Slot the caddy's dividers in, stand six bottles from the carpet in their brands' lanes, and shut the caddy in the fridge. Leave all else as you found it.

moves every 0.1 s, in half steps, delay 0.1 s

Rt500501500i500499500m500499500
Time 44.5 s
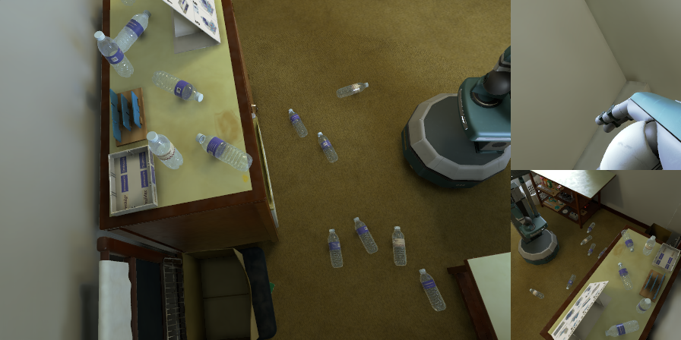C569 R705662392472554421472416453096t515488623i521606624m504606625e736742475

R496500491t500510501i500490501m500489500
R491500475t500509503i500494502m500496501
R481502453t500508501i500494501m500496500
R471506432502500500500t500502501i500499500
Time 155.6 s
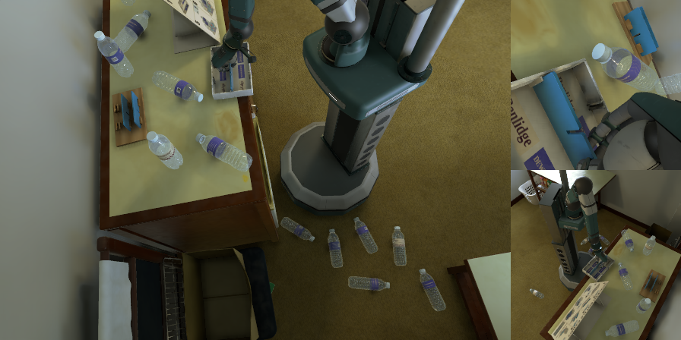C569 R451749448512593535405520478010t515534624i521559625m504559625e494608433

Ri500501500
Rt500499500
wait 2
R500500500496506500500
R500500502492516499500
R498500504486528499500
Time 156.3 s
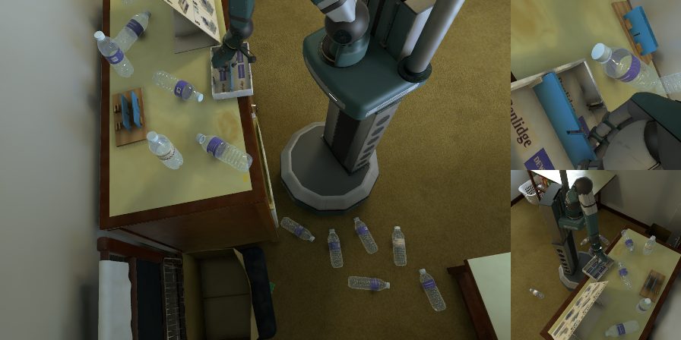C569 R451749448513594533404520481012t515533624i521560625m504560625e494608433

R497500506480540500500
R499500506476548500500
R499500506474554500500
R499500508474556500500
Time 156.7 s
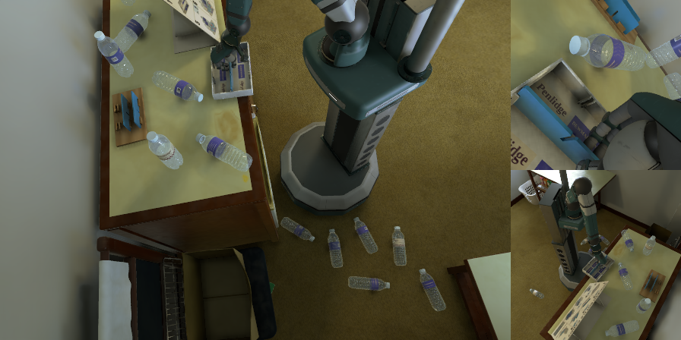C569 R451749448521597512402520508012t515533624i521560625m504560625e494608435

R499500510476556498500
R501502510475554492500
R499504510475552488500
R497504510477548484500
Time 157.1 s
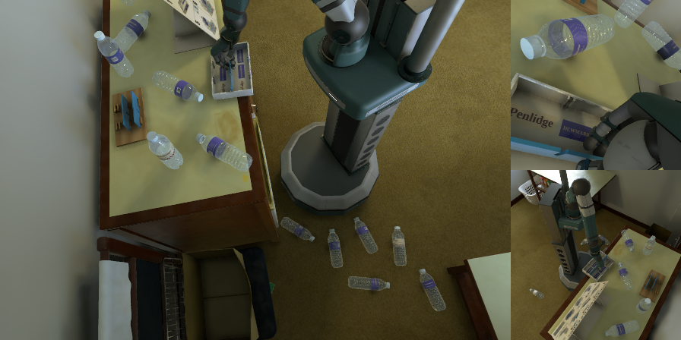C569 R451750449523596484414528543013t515533624i521560625m504561625e494609437

R497504510478548480500
R499504512481552484500
R501504512485556491500
R503502510488558499500t503506499
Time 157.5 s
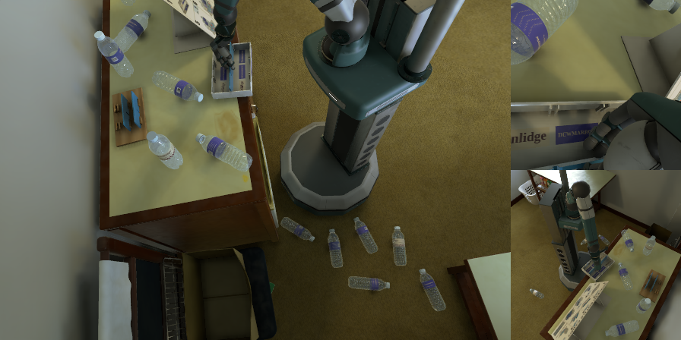C569 R450750450523589460440546566017t513529625i521560625m504562626e493611440

R505502508490560503500m500497499
R505502508490562503500t504507499
R505500508490562503500t504508499
R506500505490562505500t504509499m500496499
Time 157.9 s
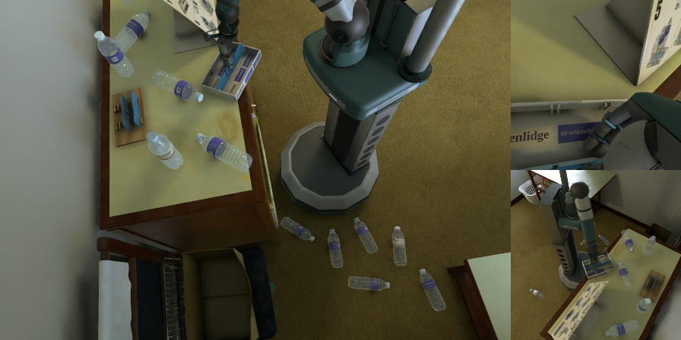C569 R450750451500585447474551582017t513529625i521560625m504563626e494611441

R506502501490560505500m500495498
R506502499490556503500t502508498
R506502497492548503500m500494498
R504502498494536503500
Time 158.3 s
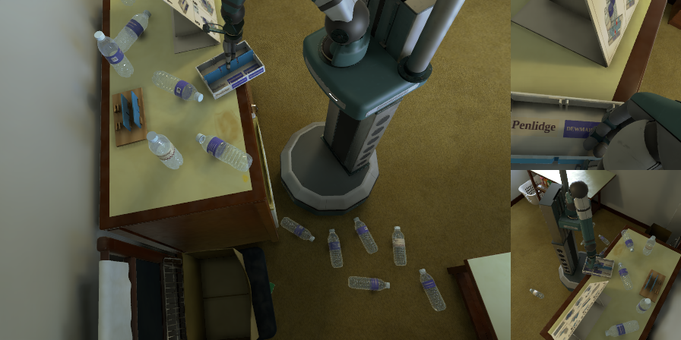C569 R450750452474581447508556582015t515532625i521560625m504563626e494610441

R502500498496524500500
R502500496498512500500t501507498m500493498
hold
hold
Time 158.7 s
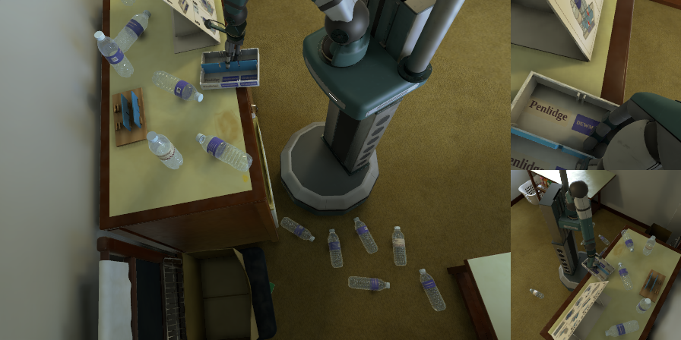C569 R450750451465579450519558579011t517535624i521560625m504561626e495610440

Rm501494497
Rt500504499
Rt499503499
R498500498
R498500496
Rt499503499m500496498
hold
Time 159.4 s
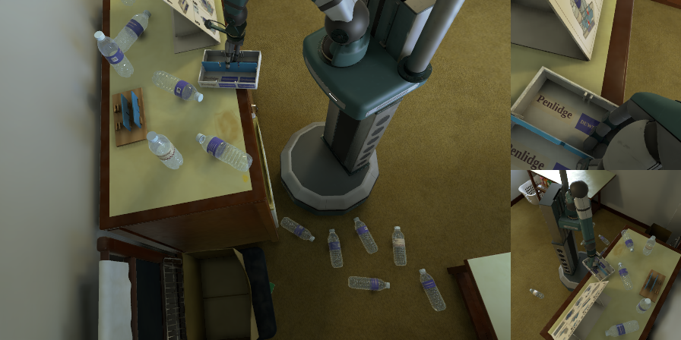C569 R450750451466579450519558579010t516534624i521560625m505559624e494610440

Rt499502500m500496499
hold
R500500498500498500500t499498499i500504500m499501499
R498500498500494500500t499498499m499502499
R498498498502486498500t499497499m499503499
R498498500504478498500t500497500m500503501
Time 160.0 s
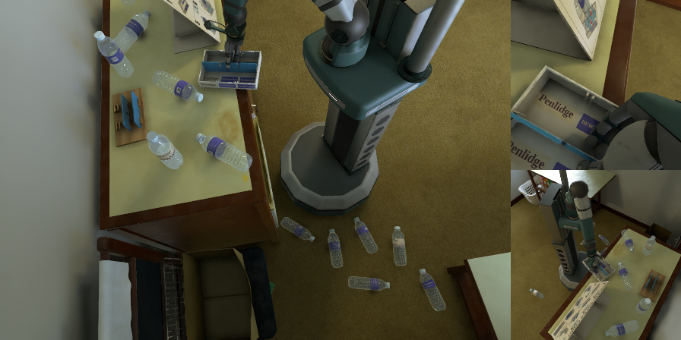C569 R450750451469580449515558580015t515532623i521564625m504561624e494610440

R496494500504474498500t500498501m500503502
R496490500504474498500
R496476500504478500500
R498458500502486500500
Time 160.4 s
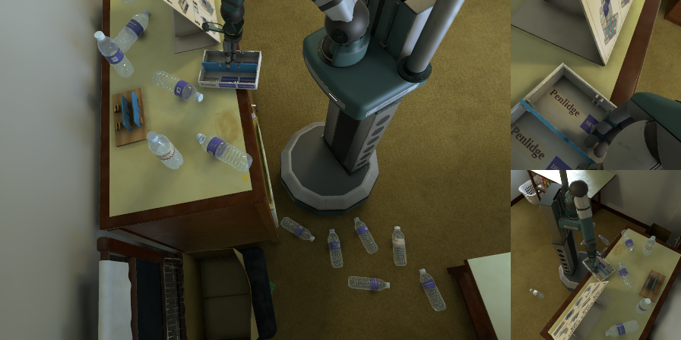C569 R450748451480582446501555583019t514530624i521564625m504564626e496609440

R500450498
R500458498500498500500
R500472500
R498488500
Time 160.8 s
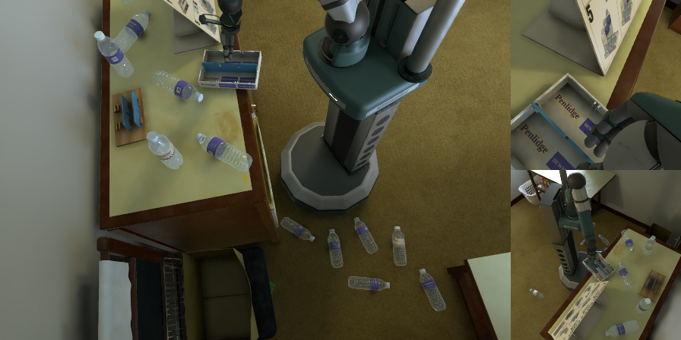C569 R450739451481582446498554584019t515530624i521564625m504564626e503604437

hold
hold
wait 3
R502500502
hold
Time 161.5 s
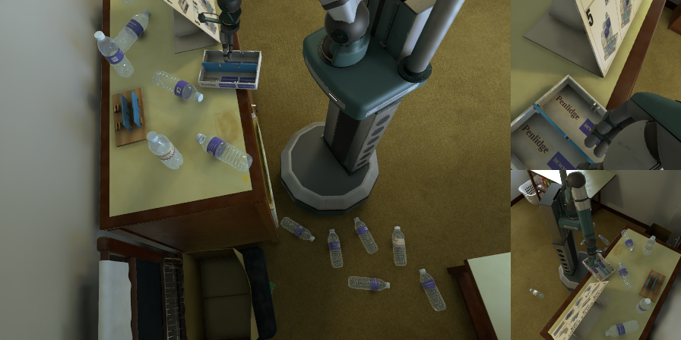C569 R450739451481582446498555584019t515530624i521564625m504564626e503603437

hold
hold
R488496497502492502500t501498500i500501500m500502500
R471490494504482504500
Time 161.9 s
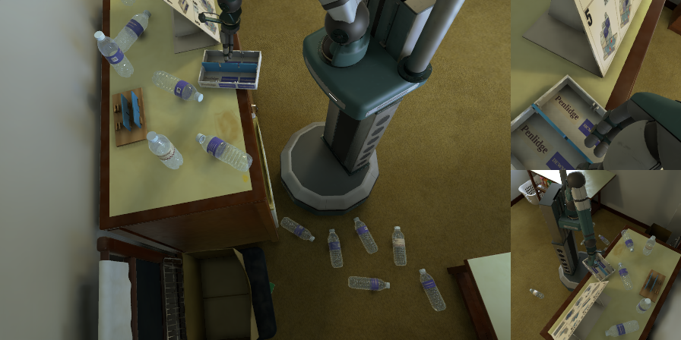C569 R449738451482582446496554584019t515530624i521564625m504564626e503603436

R451482490509470507500
R433478486513458511500
R416478479515448513500
R406480476519442512500
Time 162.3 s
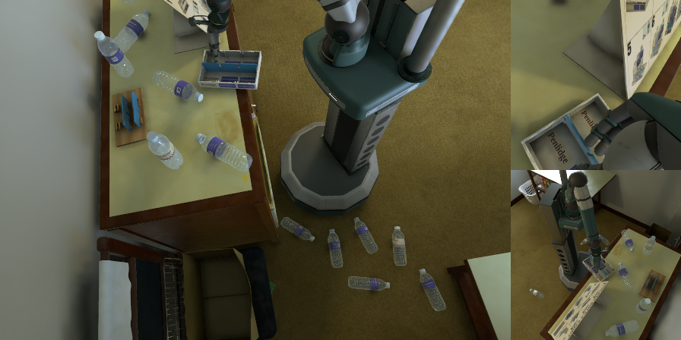C569 R436734448492586450467545583022t515528624i521565625m504566626e500604434

R401484474521440514500
R401490470523442516500
R399496468524442518500
R397500467526442518500
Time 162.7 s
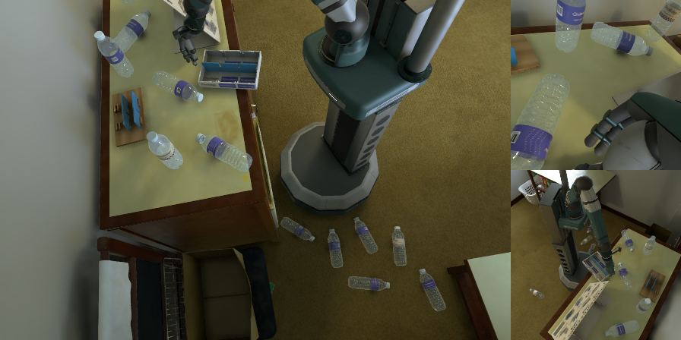C569 R415732443502593464429527565022t515528624i521565625m504566626e492609431

R396502463527444516500
R396502459527444516500
R396504455530446518500
R395504451530448518500
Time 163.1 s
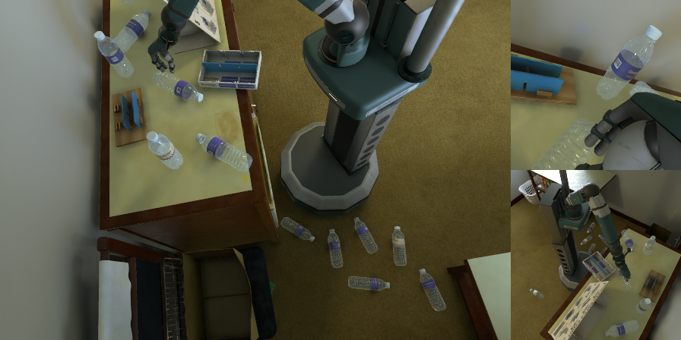C569 R392733436502599486406507533022t515528624i521565625m504566626e482618427

R395502449530448518500
R397500447529452516500
R405498450527458514500
R418496455525464514500
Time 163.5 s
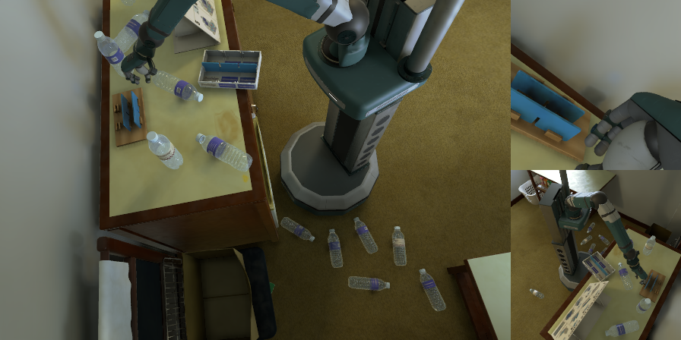C569 R370733426493600507400494497022t515528624i521565625m504566626e473629422

R441496467517474511500
R462498477511484507500
R483498487506492505500
R496500494
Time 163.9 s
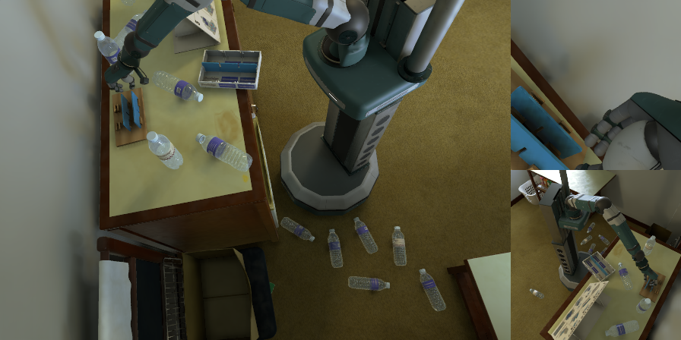C569 R360732421487598516402489483022t515528624i521565625m504566626e469635420

hold
hold
B504500500
B515500501
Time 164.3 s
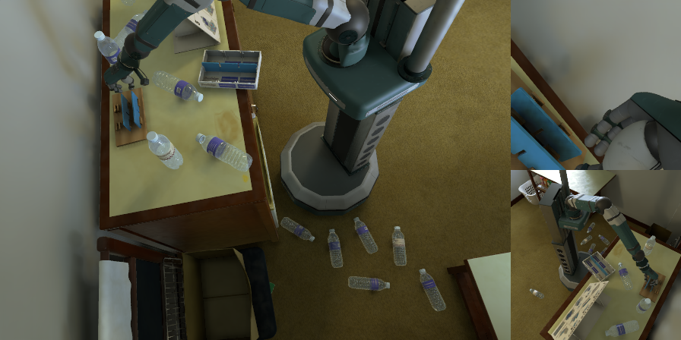C569 R360732421486598516402489482022t515528624i521565625m504566626e469635419

B525500501
R494504497 B526500501
B515500500
hold
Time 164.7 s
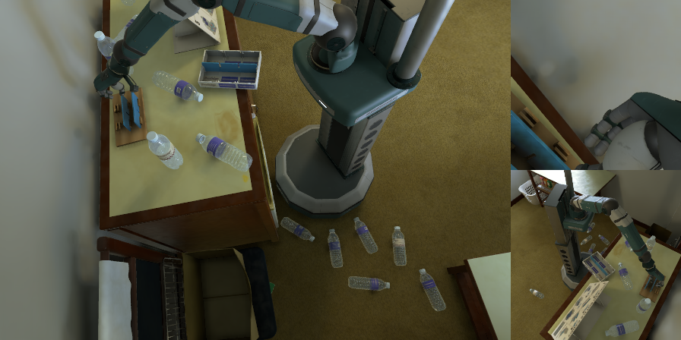C569 R351733415486598516402489482022t515528624i521565625m504566626e461635415

hold
hold
hold
hold
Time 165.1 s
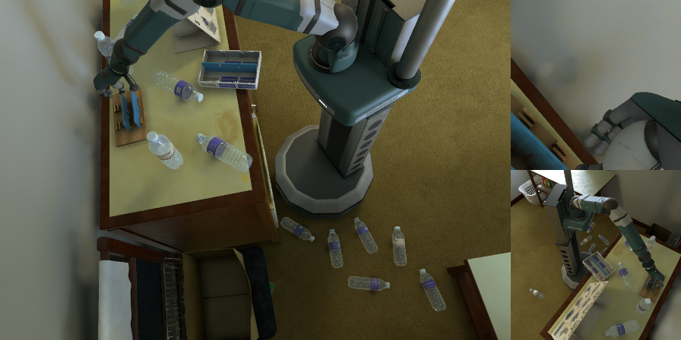C569 R352733416486598516402489482022t515528624i521565625m504566626e461635415

hold
hold
hold
R498508498
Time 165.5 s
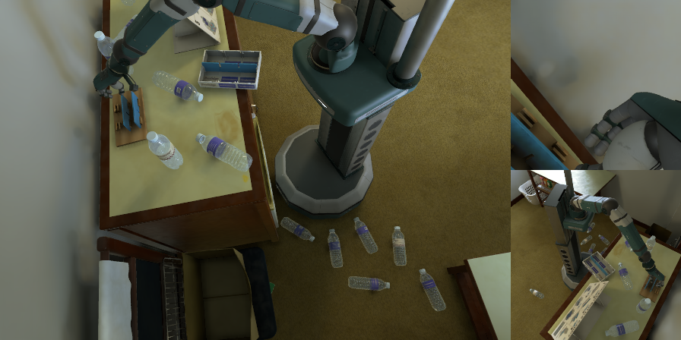C569 R352732416486598516402489482022t515528624i521565625m504566626e461635415

R498516498
R498528498500500500500
R498538498
R498542498
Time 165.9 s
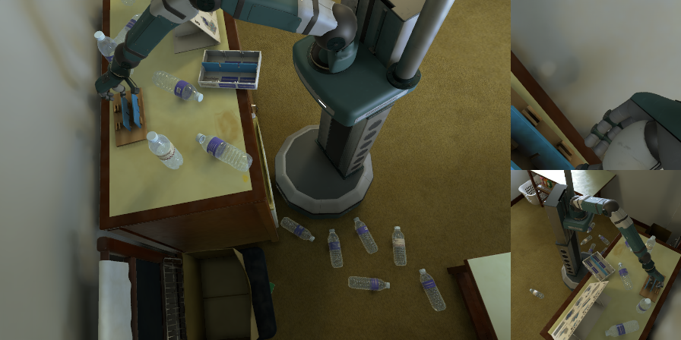C569 R352738416486598516402489482022t515528624i521565625m504566626e459639415

R498538498
R500534498
R500530500
R500522500
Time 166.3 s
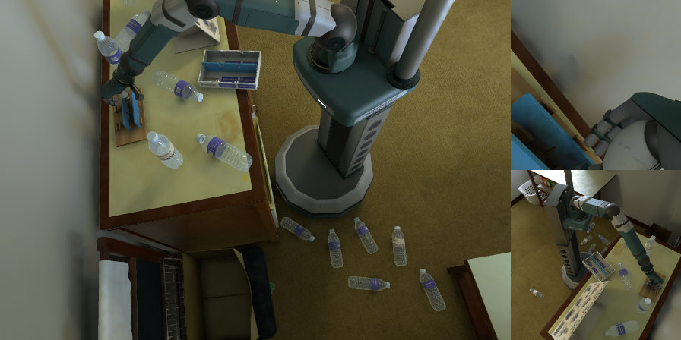C569 R351746415486598515402489482022t515528624i521565625m504566626e457644415

R500512500
R500506500
hold
hold
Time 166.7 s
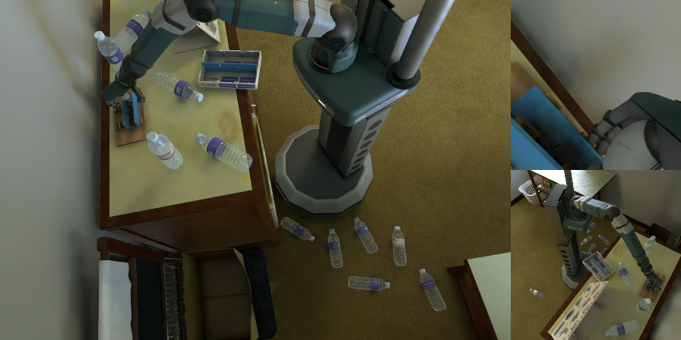C569 R351748415486598515402489482022t515528624i521565625m504566626e456645415

R500498500
hold
hold
Rt500506500i500496500m500494500
hold
